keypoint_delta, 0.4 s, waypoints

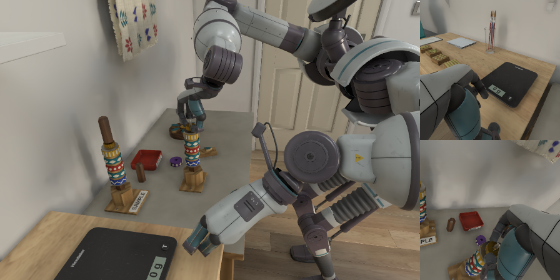R -73 385 736, -7 100 -5, -58 0 82, 13, tips 24 35 133, 27 80 136, 9 56 79. L -12 422 352, -35 87 35, 69 -1 72, 36, tips 23 -19 141, 23 -97 143, 8 -54 93. Camera 605, -1 50 86, 100 2 0

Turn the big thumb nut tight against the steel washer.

R500501500499500505502500495t500501500i500499500m500500500 L500500500497500497503500503t500500500i500499501m500499500
